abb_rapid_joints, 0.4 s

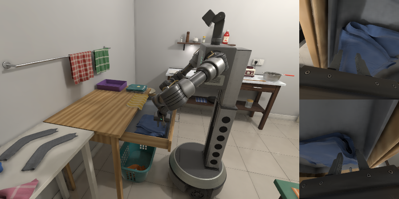R joints 37 14 -72 97 -53 -32 46, 370 81 63, 1 61 -79, -100 -2 -3, 36. L joints 65 53 -106 117 -46 -20 52, 368 254 73, 3 -31 -95, 100 2 3, 36. Torso joints 764. Base. Camera 280 1171 714, 18 -89 -42, -98 -21 2
T_ROB_R: MoveAbsJ [37.3,14.3,-72.3,97.1,-52.7,-32.3,45.6], vmax, fine, tool0;
T_ROB_R: g_MoveTo 35.8;
T_ROB_L: MoveAbsJ [64.7,53.3,-105.8,116.9,-45.5,-20.3,52.0], vmax, fine, tool0;
T_ROB_L: g_MoveTo 35.6;
Set_torso [763.6];
Set_base [0.0,0.0,0.0];

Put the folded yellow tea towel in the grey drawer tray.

T_ROB_R: MoveAbsJ [40.0,22.0,-72.2,116.3,-56.5,-41.1,53.2], vmax, fine, tool0;
T_ROB_L: MoveAbsJ [69.9,58.4,-105.9,132.0,-46.9,-31.1,57.0], vmax, fine, tool0;
Set_torso [764.8];
Set_base [-0.2,0.0,0.0];
